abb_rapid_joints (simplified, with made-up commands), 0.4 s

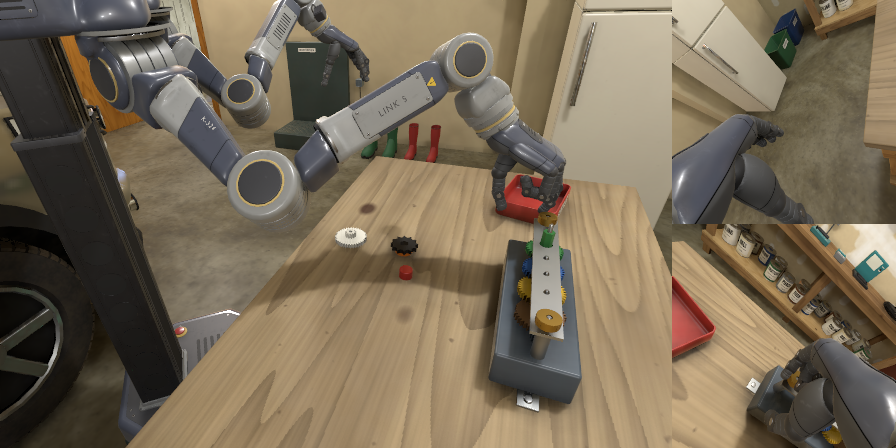R joints 54 67 -51 68 30 -82 32, 602 -496 114, 1 -1 -100, 79 -61 2, 28, tips 15 17 124, 16 75 125, 7 44 74, -10 41 66, -22 39 60. L joints -47 69 51 99 -49 -98 -28, 543 135 186, 0 0 -100, -100 0 0, 96, tips 15 12 123, 21 -106 124, 4 -106 125, -13 -107 122, -28 -104 102. Torso joints 536. Base. Camera 174 -912 429, 25 81 -53, 95 -32 -5
T_ROB_R: MoveAbsJ [54.2,67.3,-50.6,68.5,30.1,-81.6,32.1], v10, fine, tool0;
T_ROB_R: g_MoveTo 27.7;
T_ROB_R: Set_thumb [15.3,16.9,124.1];
T_ROB_R: Set_index [15.6,75.5,125.3];
T_ROB_R: Set_middle [6.6,43.9,74.1];
T_ROB_R: Set_ring [-10.0,40.5,65.8];
T_ROB_R: Set_little [-21.5,39.0,59.5];
T_ROB_L: MoveAbsJ [-47.0,69.1,50.8,99.1,-48.7,-98.2,-28.2], v10, fine, tool0;
T_ROB_L: g_MoveTo 96.0;
T_ROB_L: Set_thumb [15.1,12.0,123.1];
T_ROB_L: Set_index [21.1,-105.7,124.2];
T_ROB_L: Set_middle [4.0,-106.2,125.3];
T_ROB_L: Set_ring [-12.5,-106.9,121.5];
T_ROB_L: Set_little [-28.1,-104.4,102.2];
Set_torso [536.1];
Set_base [0.0,0.0,0.0];

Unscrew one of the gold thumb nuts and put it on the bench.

T_ROB_R: MoveAbsJ [58.9,66.6,-51.2,70.5,31.4,-81.6,31.0], v100, fine, tool0;
T_ROB_R: g_MoveTo 27.6;
T_ROB_R: Set_thumb [14.4,17.8,124.1];
T_ROB_R: Set_index [14.8,77.1,125.6];
T_ROB_R: Set_middle [6.6,43.5,73.4];
T_ROB_R: Set_little [-21.3,38.9,59.6];
T_ROB_L: MoveAbsJ [-47.1,69.2,50.7,98.8,-48.9,-98.1,-27.9], v10, fine, tool0;
Set_base [-0.1,0.3,0.0];
